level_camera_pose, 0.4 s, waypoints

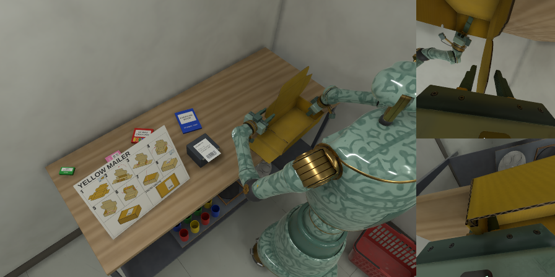R 571 1239 1096, -22 94 26, -75 0 -66, 9. L 309 1109 977, 72 7 70, -70 -2 72, 40. Base. Camera 2057, 1 80 60, 100 -1 0
R643810524478594526425500434009 L577777494572507570430498572040 B500500500

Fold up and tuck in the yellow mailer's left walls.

R642811524477594527424500435007 L568783485556546569423499563030
